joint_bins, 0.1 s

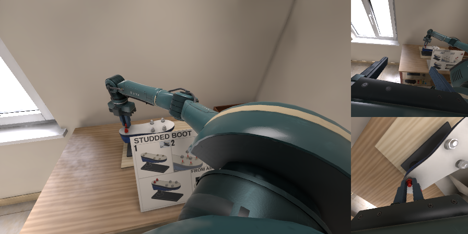R joints 66 37 -55 56 -116 95 84, 585 -356 179, -1 1 -100, -95 -31 0, 15. L joints 5 77 68 124 -52 91 -2, 267 310 600, 64 -62 -45, -74 -66 -13, 110. Torso joints 492. Base. Head -54 38. Camera 80 -70 632, 46 -64 -62, -81 -59 0

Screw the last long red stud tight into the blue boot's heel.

126 128 132 131 125 129 173 1 128 128 128 128 128 128 128 255 128 128 128 128 128 128
